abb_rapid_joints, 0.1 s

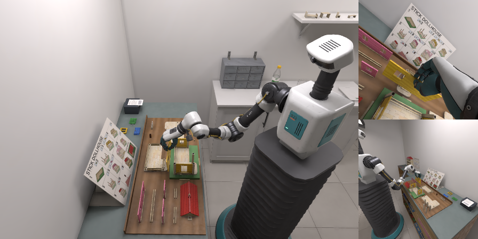R joints 15 20 111 -1 -88 29, 493 -376 218, 7 -5 -100, 87 -48 9, 0, tips 17 44 121, 22 59 124, 4 58 122, -12 67 122, -28 69 109. Torso joints 457. Base. Camera 867 393 1119, -38 -67 -63, -87 49 0
MoveAbsJ [15.0,20.0,110.5,-1.0,-88.5,29.4], vmax, fine, tool0;
g_MoveTo 0.0;
Set_thumb [16.7,44.2,120.8];
Set_index [21.9,59.0,124.2];
Set_middle [4.3,58.4,121.7];
Set_ring [-12.5,67.1,121.6];
Set_little [-28.0,68.9,109.5];
Set_torso [457.4];
Set_base [0.0,0.0,0.0];

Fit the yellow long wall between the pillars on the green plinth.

MoveAbsJ [8.3,29.7,116.4,6.9,-87.9,35.4], vmax, fine, tool0;
Set_thumb [16.9,52.3,117.3];
Set_index [21.5,54.5,122.8];
Set_middle [4.7,55.4,120.2];
Set_little [-28.0,68.8,109.4];
Set_base [0.0,0.2,0.0];
